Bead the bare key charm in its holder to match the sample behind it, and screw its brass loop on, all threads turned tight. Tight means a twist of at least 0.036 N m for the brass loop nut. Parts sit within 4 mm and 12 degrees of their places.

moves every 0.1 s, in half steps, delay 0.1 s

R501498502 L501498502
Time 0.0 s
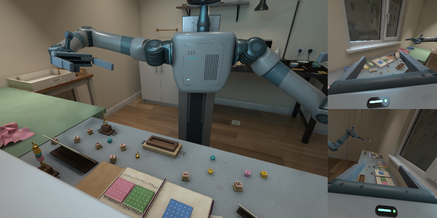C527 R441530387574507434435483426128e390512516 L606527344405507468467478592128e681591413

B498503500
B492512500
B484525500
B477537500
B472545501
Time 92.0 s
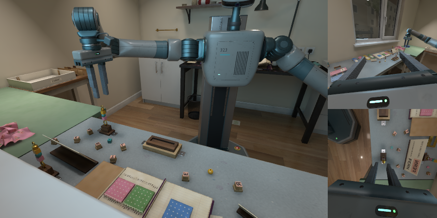C527 R436561405500600500448500415032e428524484 L653527367406507468467478592128e727591436

R513462513500464500500
R513466513500470500500
R509476509500480500500
R505488506
hold
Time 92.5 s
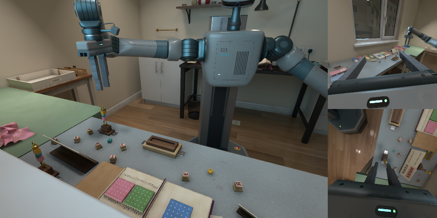C527 R438555407500600499466500406032e428523484 L653527367406507468467478592128e727591436

hold
hold
hold
hold
hold
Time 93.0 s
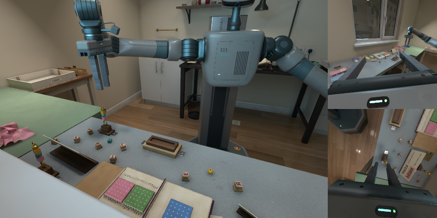C527 R438555407500600500467500406032e428523484 L653527367406507468467478592128e727591436

hold
hold
hold
hold
hold
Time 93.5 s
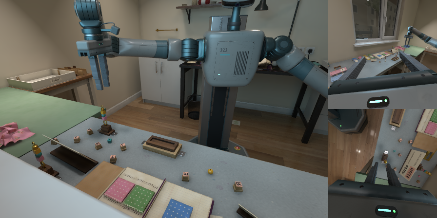C527 R438555407500600500467500406032e428523484 L653527367406507468467478592128e727591436

done
